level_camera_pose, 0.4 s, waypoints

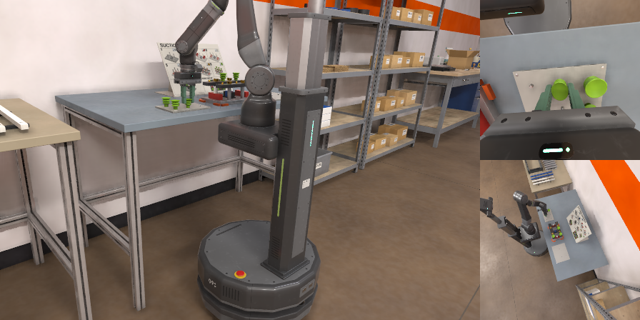R -214 263 1512, 0 100 0, -72 0 -70, 31. Base. Camera 1153, 1 33 94, 100 -5 0
R446566628500600500428500430031 B500500500

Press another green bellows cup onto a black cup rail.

R446562628500600500428500430025
